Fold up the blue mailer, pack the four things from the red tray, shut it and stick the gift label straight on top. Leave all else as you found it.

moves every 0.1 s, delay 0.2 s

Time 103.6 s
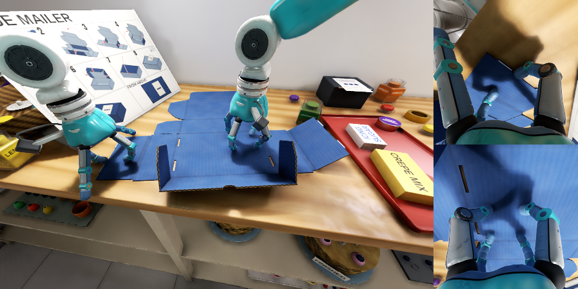C541 R516565326499600500425499566062t500462623i538500623m500538623r462500623e567469297 L441568311513599500401513504040t500527611i596500608m500473611r404500608e377499269 E500541

L504493501t500499500
Ri512500502 L507486502500501499500
L508482502
L509481502500500499500t500496498
L511482503t500494497
Rr491500503 L514483503t500493497
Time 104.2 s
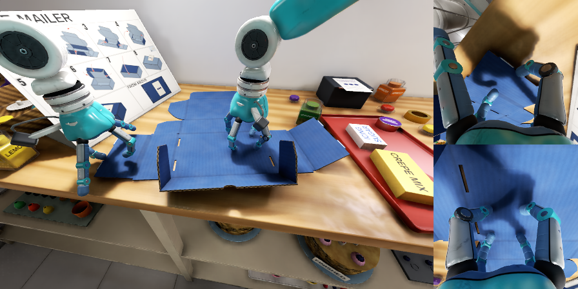C541 R517565326500600501425499566062t500462623i538500623m500538623r462500623e567469297 L442563311513599499401513504044t500531613i596500608m500473611r404500608e378497270 E500541

Ri512500503 L517484503t500491496
Rm500500501 L519486503t500490496
L521489503t500489495
Rr491500502 L522492503t500489496
L522495503t500491498
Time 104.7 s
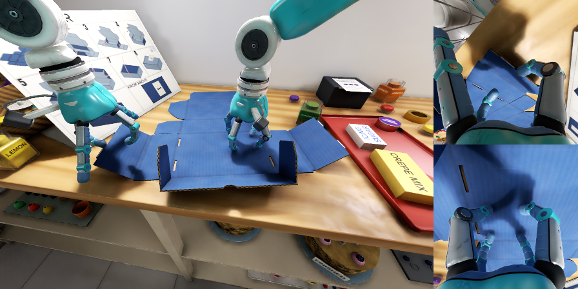C541 R517565326500600501425499566062t500462623i538500623m500538623r462500623e568469297 L447554312513599499401513503045t500531612i596500608m500473611r404500608e380494274 E500541

Rm500500499 L519498503t500495501
L511500502t500499503
Lt500502504
Lt500504505
Lt500506505
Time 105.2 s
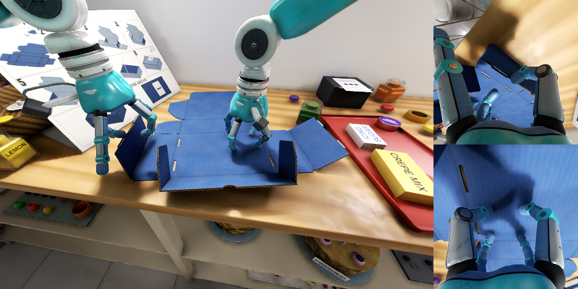C541 R516565326500600501425499566062t500462623i538500623m500538623r462500624e567469297 L456551312514599500401514504032t500519607i596500608m500473611r404500608e385494278 E500541

Lt500507506
Rr491500501 Lt500508506
Lt500509506
L499498502
Rr491500501 L498489502t500508505
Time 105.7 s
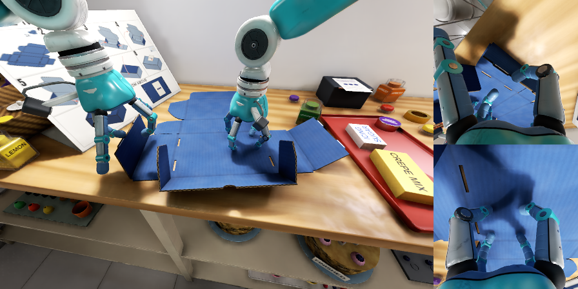C541 R516565326500600501425499566062t500462623i538500623m500538623r462500624e567469297 L456550312514599500401514504035t500522609i596500608m500473611r404500608e385494278 E500541

L498487513499499499500t500506504
Ri513500502 L501491529500497499500t500500499
L504498542500496500500t500497497
L505503547500495500500t500496497
Rr491500502 L504510546500495500500
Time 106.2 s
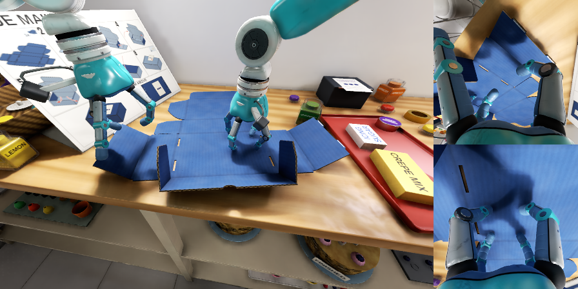C541 R516565326499600500425499566062t500462623i538500623m500538623r462500623e568469297 L456546318515599500401515502044t500531614i596500608m500473611r404500608e387492280 E500541

Ri513500501 L503519542500496500500
L501528533500497500500
L500535522
L499534512
Rt500500501i512500502 L499527505
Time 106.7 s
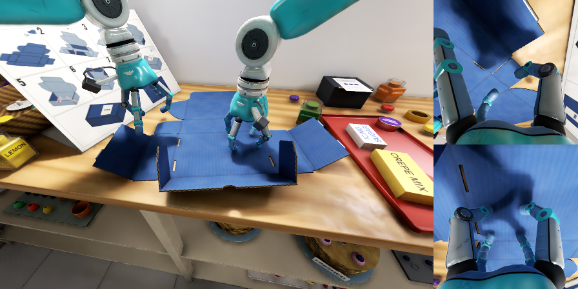C541 R516565326499600500425499566062t500462623i538500623m500538623r462500623e568469297 L458554340515599500401515494041t500527612i596500608m500473611r404500608e402494287 E500541

L499516501
L500506500
L500501501
hold
Ri511500502
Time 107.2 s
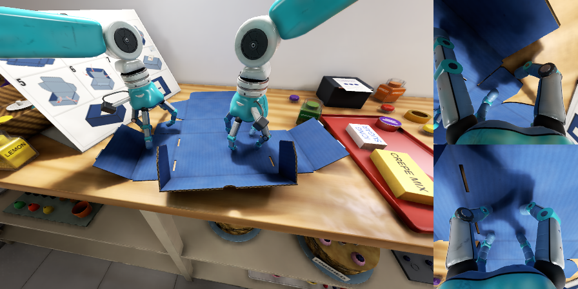C541 R517565326500600500425500566062t500463623i538500623m500538623r463500623e567469297 L458566343515599500401515494041t500527612i596500608m500473611r404500608e406499287 E500541

Rm500500501 L500501501
L500504502
Rt500499501i511500503r490500503 L500505502
hold
Rt500499500 L501502501
L504502501
